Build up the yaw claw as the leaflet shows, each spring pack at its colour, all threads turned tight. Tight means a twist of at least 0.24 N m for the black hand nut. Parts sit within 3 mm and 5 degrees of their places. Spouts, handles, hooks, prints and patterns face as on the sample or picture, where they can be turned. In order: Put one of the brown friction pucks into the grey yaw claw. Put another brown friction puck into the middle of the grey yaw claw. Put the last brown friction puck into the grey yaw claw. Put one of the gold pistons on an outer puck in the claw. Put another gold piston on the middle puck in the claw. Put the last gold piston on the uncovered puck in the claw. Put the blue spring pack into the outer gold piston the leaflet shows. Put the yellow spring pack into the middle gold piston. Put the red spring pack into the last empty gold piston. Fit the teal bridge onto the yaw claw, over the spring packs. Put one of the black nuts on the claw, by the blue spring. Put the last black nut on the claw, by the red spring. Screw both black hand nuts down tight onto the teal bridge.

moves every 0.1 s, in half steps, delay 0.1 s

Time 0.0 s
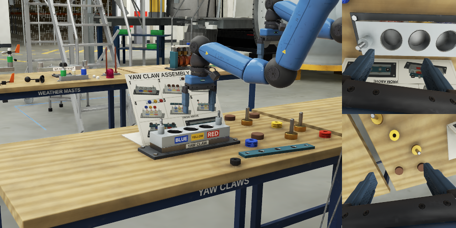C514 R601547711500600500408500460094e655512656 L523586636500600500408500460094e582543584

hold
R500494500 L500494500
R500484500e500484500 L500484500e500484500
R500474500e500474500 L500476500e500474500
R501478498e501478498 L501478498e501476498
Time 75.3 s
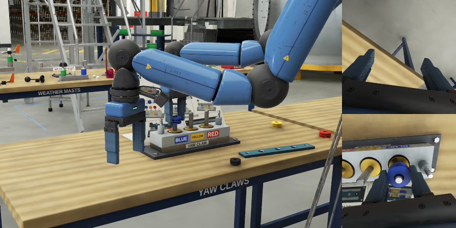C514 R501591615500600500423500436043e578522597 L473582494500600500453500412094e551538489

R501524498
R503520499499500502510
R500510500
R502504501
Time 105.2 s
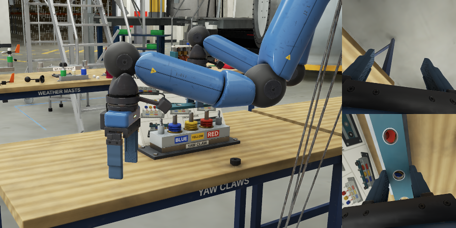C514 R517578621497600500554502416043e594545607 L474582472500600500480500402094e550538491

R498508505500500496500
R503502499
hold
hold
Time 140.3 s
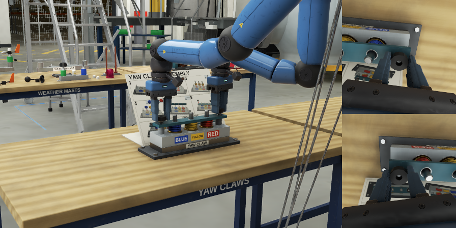C514 R542587641500600500424500435034e610545603 L489587608500600501407500463033e542519548

R501500498500610500500 L502500496500608500500
R501500498500610500500 L502500496499610502500
R501500498500610500500 L501500498499610502500
R501500498500610500500 L501500498500610500500
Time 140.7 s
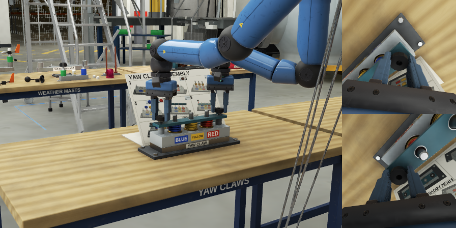C514 R542587641500600500401500513034e610545602 L490587608500600500410500544033e542519548

R501500498500608500500 L501500498500610500500
R501500498500608500500 L501500498499608502500
R501500498500610500500 L501500498500610500500
R501500498500610500500 L501500498500610500500
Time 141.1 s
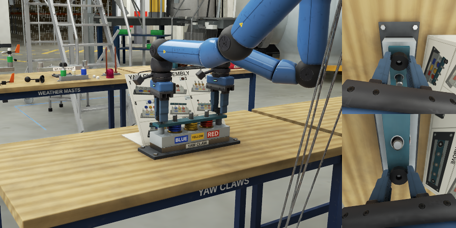C514 R542587641500600500442500582034e610545602 L490587608500600500472500596033e542518548

R501500498500606500500 L501500498502606501500
R501500498500594500500 L501500498500594500500
R501498498500574500500 L501500498500574500500
R500498500500542500500 L501500498502542501500
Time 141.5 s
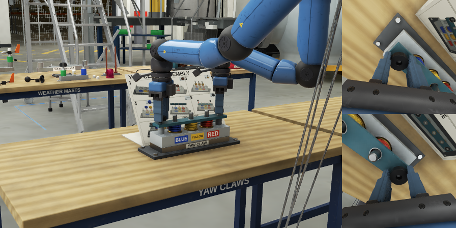C514 R542587641500600500517500598034e610545602 L490587608500600500548500588033e542518548

R500498500500514500500 L501500498500514500500
hold
hold
R500498500500500500512 L500500500500500500512
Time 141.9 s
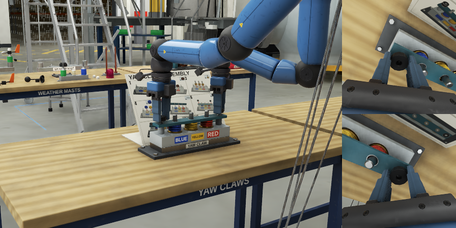C514 R542587641500600500535500593034e610545602 L490587608500600500564500577033e542519548

hold
hold
hold
R501500498
hold
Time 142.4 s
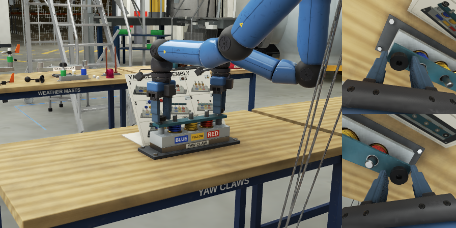C514 R542587641500600500536500593046e610545602 L490588608500600500564500577045e542518548

R500500500500494500500 L500498500500494500500
R500500500500470500500 L500498500500470500500
R500500500500440500500 L500498500502440501500
R500500500500414500500 L501500498502414501500
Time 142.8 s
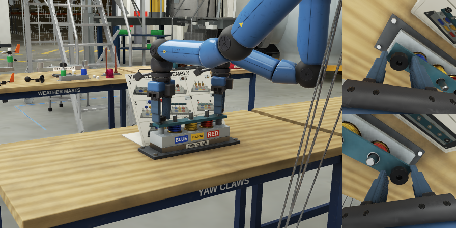C514 R541587641500600500520500598046e610545602 L490587608500600500551500586045e542518548

R500498500500398500500 L501500498500400500500
R501498498500392500500 L500498500500392500500
R501500498500392500500 L500498500500390500500
R500500500500392500500 L502500501500392500500
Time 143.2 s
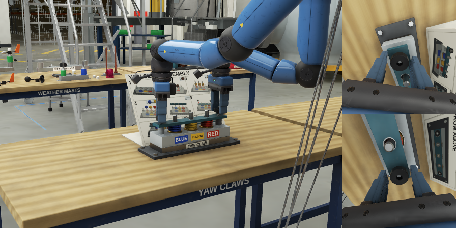C514 R542587641500600500446500584046e610545602 L490587607500600500476500597045e542519547

R500500500500390500500 L500500500500392500500
R500500500500390500500 L500500500500390500500
R500500500500392500500 L500498500500390500500
R500498500500392500500 L500498500500392500500
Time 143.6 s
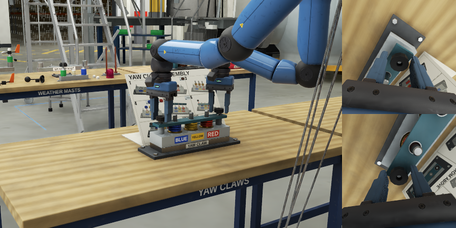C514 R541588641500600500401500516046e610545602 L490588607500600500412500548045e542519548

R500498500501390498500 L500500500500392500500
R500500500501390498500 L500500500500390500500
R500500500500392500500 L500500500500390500500
R502498501500392500500 L500500500501390498500
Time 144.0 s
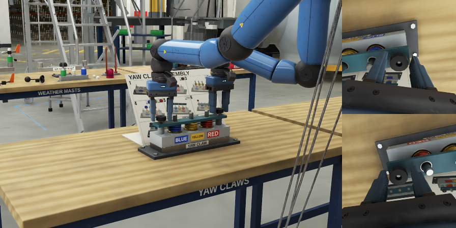C514 R541587641500600500421500438046e609545603 L490587608500600500405500467045e542519548

R503498499500390500500 L500498500500390500500
R501500498500390500500 L501498498500392500500
R500500500500390500500 L503500499500392500500
R500500500500392500500 L500500500500390500500
